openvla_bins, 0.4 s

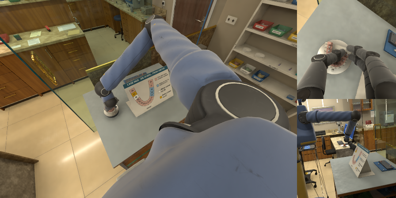R -307 46 935, -29 11 95, 59 -76 27, 4, tips 0 -14 176, 15 9 177, -15 16 178. Base. Head -45 52. Camera 1732, 0 -61 -79

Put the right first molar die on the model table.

129 129 129 134 125 130 0 128 128 128 128 128 128 128 128 128 128 128 128 128 128
